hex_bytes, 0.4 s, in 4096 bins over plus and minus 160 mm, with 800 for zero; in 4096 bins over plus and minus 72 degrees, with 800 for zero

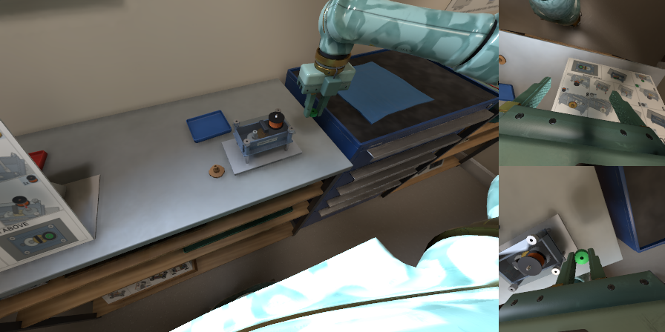R 173 332 412, 0 100 0, 99 0 15, 23. L -422 172 87, 1 100 0, -94 1 -35, 110. Base. Head -21 55. Camera 1277, 0 82 57, 100 0 0

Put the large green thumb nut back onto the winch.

83948C6D180280427EDC6800800800800800800000800800800800800
